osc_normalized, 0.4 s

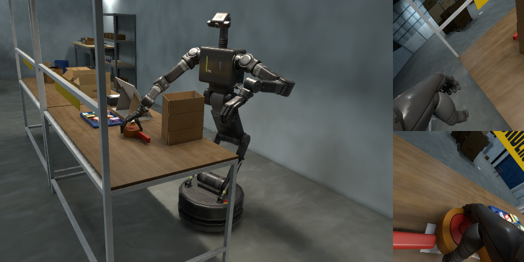R 594 -238 811, 0 0 -100, 80 -60 0, 96, tips 17 -14 121, 21 111 121, 3 104 126, -13 100 122, -28 97 106. L 499 432 1022, 9 -3 -100, -93 35 -9, 52, tips 15 -13 124, 21 -80 125, 4 -80 125, -13 -81 122, -27 -83 109. Base. Camera 1807 1290 1491, -73 -60 -32, -64 76 5

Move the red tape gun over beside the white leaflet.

[-0.001, -0.006, 0.404, 0.000, 0.000, 0.000, -0.91, -0.006, -0.014, 0.000, -0.003, 0.005, 0.001, 0.000, 0.000, 0.000, 0.000, 0.000, 0.000, 0.000, 0.000, 0.000, 0.003, -0.001, -0.001, 0.000, 0.000, 0.000, -0.09, 0.000, 0.000, 0.000, 0.000, 0.000, 0.000, 0.000, 0.000, 0.000, 0.000, 0.000, 0.000, 0.000, 0.000, 0.000, 0.000, 0.000, 0.000]
